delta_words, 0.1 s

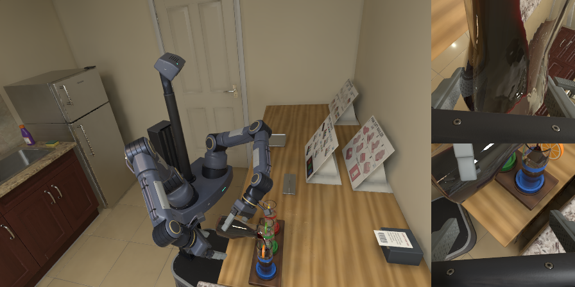R -109 759 624, 55 76 35, 54 0 -84, 110. L -42 795 724, -64 68 -37, -48 -72 -50, 87. Base. Camera 991, -6 48 88, 99 13 0

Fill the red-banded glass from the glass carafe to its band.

R right 0 L up 2 tipaway 0 close 10 B500500500
